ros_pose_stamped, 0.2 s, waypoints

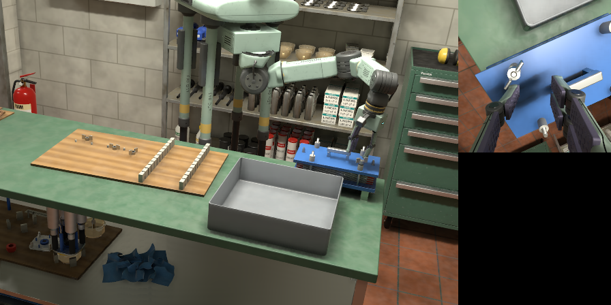R 741 121 160, -13 -6 -99, -91 -40 15, 44. Base. Camera 1988 -1041 870, -80 43 -42, 45 89 7
pose: {position: {x: 0.7413, y: 0.1210, z: 0.1604}, orientation: {x: 0.835, y: -0.545, z: -0.040, w: 0.062}}
gripper: {position: 0.0438}
base: {forward: 0.0000, left: 0.0000, turn_left: 0.000}

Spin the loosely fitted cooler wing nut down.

pose: {position: {x: 0.7692, y: 0.0894, z: 0.1595}, orientation: {x: 0.836, y: -0.544, z: -0.036, w: 0.057}}
gripper: {position: 0.0445}
base: {forward: 0.0000, left: -0.0002, turn_left: 0.000}
